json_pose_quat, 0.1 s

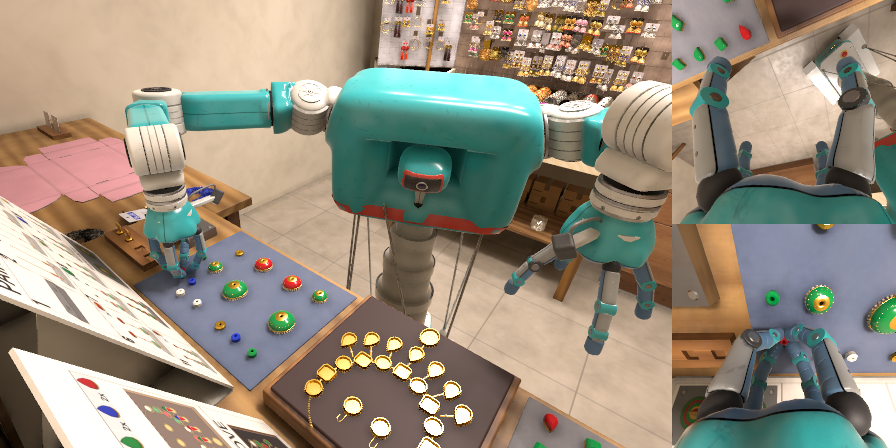R 459 -377 13, 1 0 -100, 94 34 1, 8, tips 0 -9 124, 10 0 123, 0 12 124, -12 0 124. L 485 202 120, -1 0 -100, 0 -100 0, 126, tips 0 73 123, 73 0 123, 0 -73 123, -73 0 123. Base. Camera 893 -3 431, -83 -20 -53, -25 97 3
{"right": {"position": [0.459, -0.377, 0.013], "rotation": [0.002, 0.574, 0.819, 0.004], "gripper": 0.008, "thumb": [0.000, -0.009, 0.124], "index": [0.010, 0.000, 0.123], "middle": [0.000, 0.012, 0.124], "ring": [-0.012, 0.000, 0.124]}, "left": {"position": [0.485, 0.202, 0.120], "rotation": [0.000, 1.000, 0.000, -0.003], "gripper": 0.126, "thumb": [0.000, 0.073, 0.123], "index": [0.073, 0.000, 0.123], "middle": [0.000, -0.073, 0.123], "ring": [-0.073, 0.000, 0.123]}, "base": [0.000, 0.000, 0.000]}

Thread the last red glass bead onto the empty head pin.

{"right": {"position": [0.458, -0.377, 0.023], "rotation": [0.001, 0.574, 0.819, 0.003], "gripper": 0.000, "thumb": [0.000, -0.002, 0.120], "index": [0.003, 0.000, 0.119], "middle": [0.000, 0.001, 0.118], "ring": [-0.002, 0.000, 0.118]}}
